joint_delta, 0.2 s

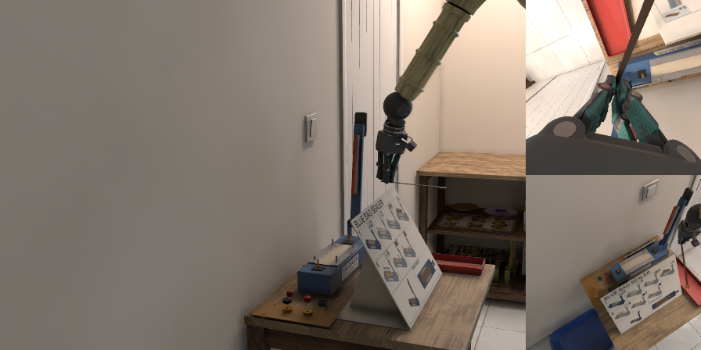R joints 156 38 -36 109 -52 -25 74, 507 -759 281, 5 -25 -97, 98 21 -1, 7. Torso joints 758. Base. Camera 1433 1053 691, -27 -94 -19, -96 28 -3

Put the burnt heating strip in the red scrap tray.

R470539497506422569441493 B500500500
